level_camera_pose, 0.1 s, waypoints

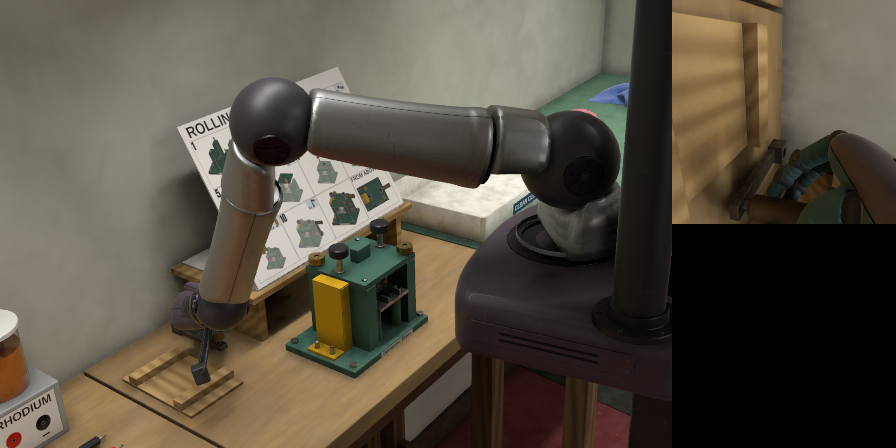R -251 748 1235, 28 65 71, -93 1 37, 17, tips 15 30 124, 24 62 125, 7 63 126, -10 41 57, -22 41 52. Camera 798, -3 42 91, 100 6 0
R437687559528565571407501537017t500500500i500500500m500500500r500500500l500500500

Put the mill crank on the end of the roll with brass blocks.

R437682557529564571407500538003t502523492i498490496m499488494r500501499l501500500
